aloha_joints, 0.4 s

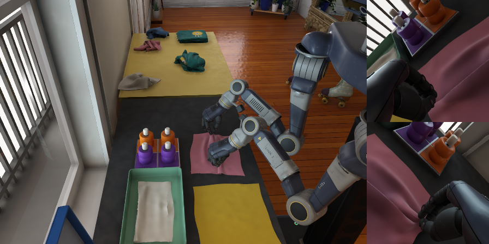R joints -53 17 92 116 11 -91 -49, 407 -294 41, 0 -1 -100, 99 16 0, 0, tips 16 39 123, 24 50 125, 7 51 124, -11 43 56, -22 42 51. L joints -26 22 -34 94 -16 -88 49, 407 -97 36, 1 0 -100, -99 14 -1, 0, tips 16 -41 121, 22 -48 125, 6 -44 122, -10 -43 56, -22 -42 51. Torso joints 556. Base. Camera 579 713 848, -4 -80 -60, -100 5 0
[-0.448, 0.390, -0.592, 1.636, -0.286, -1.541, 0.856, 0.00, 0.016, -0.041, 0.121, 0.022, -0.048, 0.125, 0.006, -0.044, 0.122, -0.010, -0.043, 0.056, -0.022, -0.042, 0.051, -0.928, 0.291, 1.597, 2.021, 0.193, -1.581, -0.850, 0.00, 0.016, 0.039, 0.123, 0.024, 0.050, 0.125, 0.007, 0.051, 0.124, -0.011, 0.043, 0.056, -0.022, 0.042, 0.051, 0.556, 0.000, 0.000, 0.000]

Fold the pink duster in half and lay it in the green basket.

[-0.451, 0.382, -0.598, 1.641, -0.303, -1.536, 0.865, 0.72, 0.015, -0.003, 0.124, 0.025, -0.086, 0.127, 0.006, -0.090, 0.127, -0.010, -0.041, 0.065, -0.021, -0.040, 0.057, -0.928, 0.291, 1.597, 2.021, 0.192, -1.581, -0.850, 0.00, 0.017, 0.053, 0.118, 0.021, 0.044, 0.122, 0.005, 0.045, 0.122, -0.011, 0.043, 0.056, -0.022, 0.041, 0.052, 0.556, 0.000, 0.000, 0.000]
